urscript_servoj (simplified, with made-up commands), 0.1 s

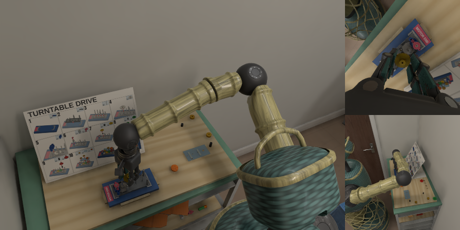R joints 115 7 81 111 -69 -77 -25, 506 220 112, 0 0 -100, 83 56 0, 35. Torso joints 483. Camera -80 359 1059, 63 -32 -71, -37 -92 8
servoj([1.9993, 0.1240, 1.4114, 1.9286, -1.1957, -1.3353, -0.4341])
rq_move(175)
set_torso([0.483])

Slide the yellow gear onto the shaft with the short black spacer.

servoj([1.9961, 0.1229, 1.4043, 1.9310, -1.2015, -1.3283, -0.4326])
rq_move(181)
